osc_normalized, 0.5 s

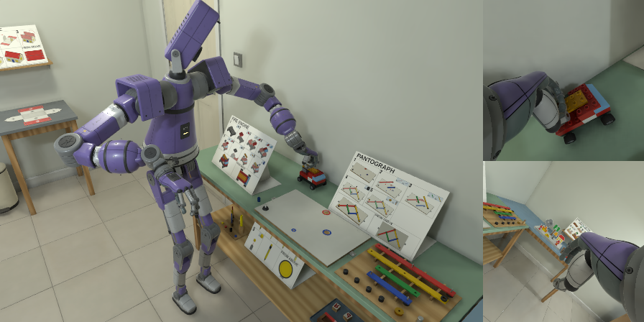R 456 -318 289, 40 -9 -91, 92 4 40, 42, tips 15 18 124, 24 75 125, 6 76 125, -10 40 66. L 398 517 66, 8 -1 -100, -23 -97 -1, 0, tips 19 -41 103, 21 -52 103, 6 -45 63, -10 -42 56. Base. Camera 1218 -854 981, -61 63 -48, 72 69 -1

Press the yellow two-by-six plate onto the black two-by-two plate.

[0.000, 0.000, 0.000, 0.000, 0.000, 0.000, 0.13, 0.000, 0.000, 0.000, 0.000, 0.000, 0.000, 0.000, 0.000, 0.000, 0.000, 0.000, 0.000, 0.007, 0.019, 0.101, 0.000, 0.000, 0.000, 1.00, -0.008, 0.028, 0.022, -0.012, -0.031, 0.020, 0.000, 0.000, 0.000, 0.000, -0.006, 0.001, 0.000, 0.000, 0.000]
